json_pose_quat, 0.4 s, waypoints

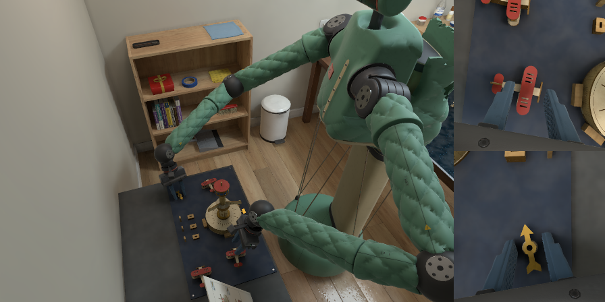R 806 211 17, -24 41 -88, 86 50 0, 32. L 554 502 85, 40 7 -91, 18 -98 0, 37. Camera 564 1054 1136, 2 -71 -71, -100 1 -3
{"right": {"position": [0.806, 0.211, 0.017], "rotation": [0.212, -0.483, -0.840, -0.123], "gripper": 0.032}, "left": {"position": [0.554, 0.502, 0.085], "rotation": [0.017, -0.974, -0.087, -0.208], "gripper": 0.037}}

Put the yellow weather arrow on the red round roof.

{"right": {"position": [0.807, 0.211, 0.016], "gripper": 0.000}, "left": {"position": [0.554, 0.503, 0.084]}}
